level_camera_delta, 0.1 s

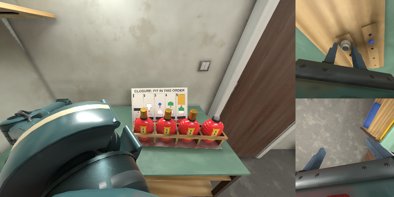R 455 250 -142, 0 100 0, -56 0 83, 110. L -547 546 509, -20 97 14, -57 0 -82, 37. Base. Head 56 32. Camera 593, 0 54 84, 100 0 0

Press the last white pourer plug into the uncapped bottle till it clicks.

R500500500 L500506499 B500500500
